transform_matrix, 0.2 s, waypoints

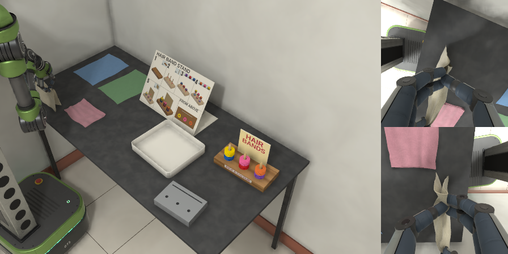R 343 20 920, -2 0 -100, -100 5 2, 0, tips 0 -3 141, 12 9 145, -12 8 145. L 361 146 920, -2 0 -100, 99 10 -2, 0, tips 0 3 142, 12 -7 145, -12 -6 145. Base. Camera -586 -1556 2214, 59 42 -69, 58 -82 0
right matrix: -0.052 -0.998 -0.017 0.343 -0.999 0.052 0.005 0.020 -0.004 0.017 -1.000 0.920; gripper: 0.000; thumb: 0.000 -0.003 0.141; index: 0.012 0.009 0.145; middle: -0.012 0.008 0.145
left matrix: -0.102 0.995 -0.017 0.361 0.995 0.102 -0.001 0.146 0.000 -0.017 -1.000 0.920; gripper: 0.000; thumb: 0.000 0.003 0.142; index: 0.012 -0.007 0.145; middle: -0.012 -0.006 0.145
base: 0.000 0.000 0.000

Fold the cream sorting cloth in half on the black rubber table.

right matrix: -0.052 -0.997 -0.062 0.367 -0.999 0.052 0.005 0.016 -0.002 0.062 -0.998 0.903; thumb: 0.000 0.008 0.135; index: 0.012 -0.003 0.140; middle: -0.012 -0.004 0.140
left matrix: -0.102 0.993 -0.062 0.384 0.995 0.102 -0.006 0.143 0.000 -0.063 -0.998 0.903; thumb: 0.000 -0.009 0.135; index: 0.012 0.005 0.140; middle: -0.012 0.005 0.139
